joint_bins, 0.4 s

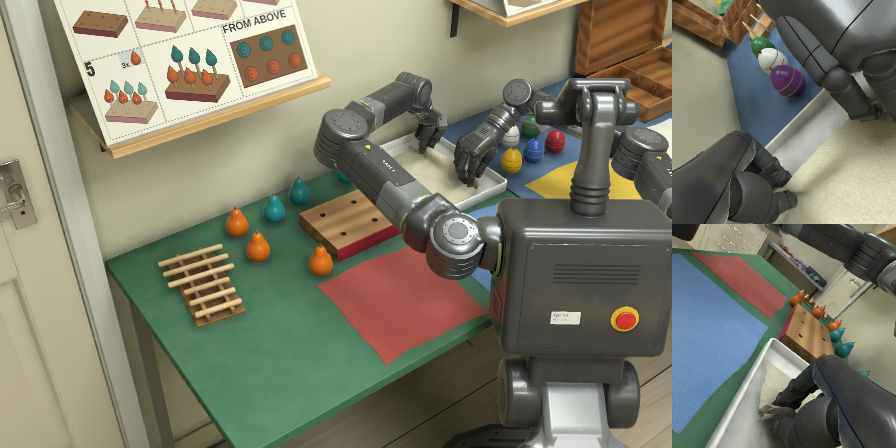R joints 104 0 -81 54 129 -81 -75, 526 128 31, -11 16 -98, -58 79 19, 0, tips 16 39 123, 21 54 127, 5 55 125, -13 48 122, -28 49 109. L joints -54 136 69 82 104 -52 -21, 661 228 31, 9 21 -97, -61 78 11, 0, tips 14 -39 125, 21 -51 126, 3 -48 126, -13 -47 122, -28 -49 109. Torso joints 110. Base. Camera -971 414 1083, 78 2 -62, 2 -100 0

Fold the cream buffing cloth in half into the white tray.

126 129 129 127 128 128 125 0 128 128 128 128 128 128 128 128 128 128 128 128 128 128 128 126 130 128 126 129 129 128 0 128 128 128 128 128 128 128 128 128 128 128 128 128 128 128 128 128 128 128
